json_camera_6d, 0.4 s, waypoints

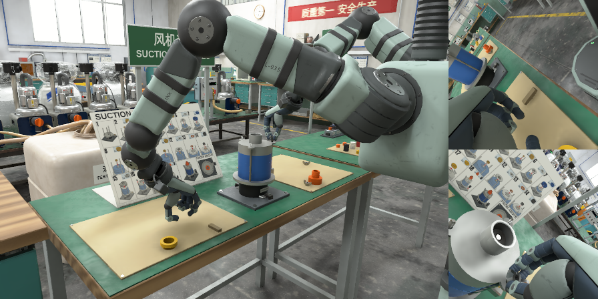R 153 -41 1041, -3 96 29, -61 -24 75, 6, tips 12 30 104, 20 48 105, 6 49 105, -8 36 47. L -97 163 776, -2 96 26, -75 16 -64, 15, tips 14 -20 90, 14 -59 92, 6 -37 63, -8 -34 55. Base. Camera 416, 1 -97 -26
{"right": {"position": [0.153, -0.041, 1.041], "rotation": [-0.790, 0.151, -0.594, -0.612, -0.244, 0.752], "gripper": 0.006, "thumb": [0.012, 0.030, 0.104], "index": [0.020, 0.048, 0.105], "middle": [0.006, 0.049, 0.105], "ring": [-0.008, 0.036, 0.047]}, "left": {"position": [-0.097, 0.163, 0.776], "rotation": [0.657, 0.208, -0.725, -0.754, 0.161, -0.637], "gripper": 0.015, "thumb": [0.014, -0.020, 0.090], "index": [0.014, -0.059, 0.092], "middle": [0.006, -0.037, 0.063], "ring": [-0.008, -0.034, 0.055]}, "base": [0.000, 0.000, 0.000]}

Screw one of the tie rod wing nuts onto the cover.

{"right": {"position": [0.153, -0.039, 1.041], "rotation": [-0.789, 0.153, -0.595, -0.613, -0.243, 0.752], "gripper": 0.000, "thumb": [0.012, 0.029, 0.104], "index": [0.020, 0.049, 0.105], "middle": [0.005, 0.050, 0.105], "ring": [-0.008, 0.035, 0.048]}, "left": {"position": [-0.097, 0.163, 0.776], "rotation": [0.657, 0.208, -0.725, -0.754, 0.161, -0.637], "gripper": 0.016, "thumb": [0.014, -0.020, 0.091], "index": [0.014, -0.060, 0.092], "middle": [0.006, -0.037, 0.061], "ring": [-0.008, -0.034, 0.055]}, "base": [0.000, -0.001, 0.000]}
